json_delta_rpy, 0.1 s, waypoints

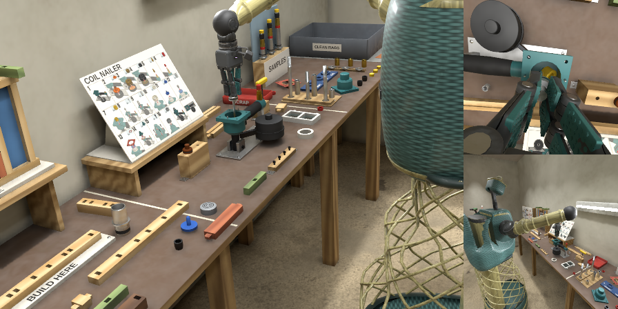R 676 -327 230, 0 0 -100, 48 88 0, 11. Base. Camera 275 1486 845, 21 -88 -42, -98 -19 -9

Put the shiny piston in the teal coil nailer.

{"arm": {"position": {"x": -2.6, "y": -2.5, "z": -1.0}, "rotation": {"roll": 0.3, "pitch": 0.4, "yaw": 0.0}, "grip": 0.00}, "base": {"forward": -0.1, "left": 0.0, "turn_left": 0.0}}
